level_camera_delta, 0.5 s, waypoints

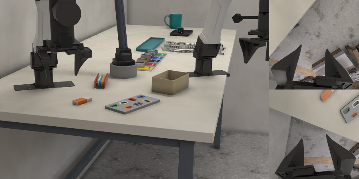R -187 280 1115, 1 100 2, 94 -2 34, 72. L 374 277 1310, 3 100 -1, 93 -3 36, 75. Camera 407, 0 28 96, 100 -1 0

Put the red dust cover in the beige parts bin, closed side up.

R543502536501487501478
